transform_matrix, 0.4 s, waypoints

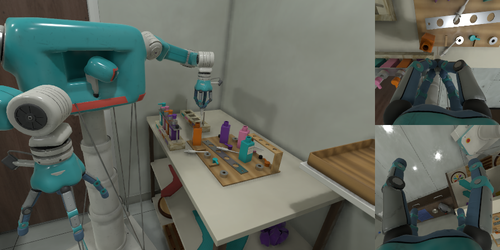R 486 -202 214, 0 0 -100, 0 100 0, 126, tips 0 -73 123, 72 0 123, 0 72 123, -72 0 123. L 209 452 242, 0 1 -100, 90 44 0, 7, tips 0 11 122, 10 0 123, 0 -10 123, -10 0 123. Base. Camera 867 -232 542, -68 62 -40, 66 75 4
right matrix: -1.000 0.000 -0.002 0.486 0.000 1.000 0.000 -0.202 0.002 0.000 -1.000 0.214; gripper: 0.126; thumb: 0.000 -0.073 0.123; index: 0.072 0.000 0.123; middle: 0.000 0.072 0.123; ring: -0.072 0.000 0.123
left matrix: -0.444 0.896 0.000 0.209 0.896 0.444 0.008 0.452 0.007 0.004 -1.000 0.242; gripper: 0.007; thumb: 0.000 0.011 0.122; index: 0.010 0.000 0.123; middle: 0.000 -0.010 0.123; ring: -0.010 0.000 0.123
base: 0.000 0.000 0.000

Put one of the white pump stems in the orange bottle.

right matrix: -1.000 0.000 -0.001 0.485 0.000 1.000 0.000 -0.202 0.001 0.000 -1.000 0.214
left matrix: -0.444 0.896 0.000 0.178 0.896 0.444 0.004 0.461 0.004 0.001 -1.000 0.262; gripper: 0.000; thumb: 0.000 0.002 0.118; index: -0.005 0.000 0.114; middle: 0.000 0.005 0.114; ring: 0.005 0.000 0.114
